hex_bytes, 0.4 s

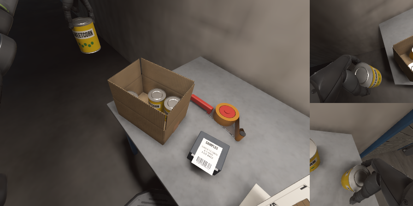R 897 494 -237, -14 99 3, 97 14 -22, 96, tips 15 -13 123, 24 106 124, 6 106 125, -10 40 66, -21 39 59. L -284 212 581, -6 99 -12, -45 -14 -88, 79, tips 14 -2 125, 24 -95 126, 7 -96 126, -10 -43 56, -22 -42 51. Base. Head 5 47. Camera 598, -1 77 64, 100 1 0

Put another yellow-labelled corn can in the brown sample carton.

80080080080080080009580188E8148017B780A8017B8801800800800800800800800800800800800800555816800801800800800800800800800800800800800800800800800800800
